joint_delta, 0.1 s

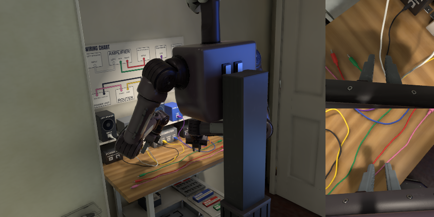R joints -22 -1 -39 110 80 -45 1, 342 -150 929, 41 -31 -86, -71 -69 -9, 19. L joints 20 21 -53 98 -23 -97 117, 469 108 964, 37 37 -85, 70 -71 0, 19. Torso joints 915. Base. Camera -714 736 1565, 81 -52 -27, -56 -82 -7

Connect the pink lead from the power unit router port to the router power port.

R529560486503456424619500 L499499502502500498499500 T499 B500500500
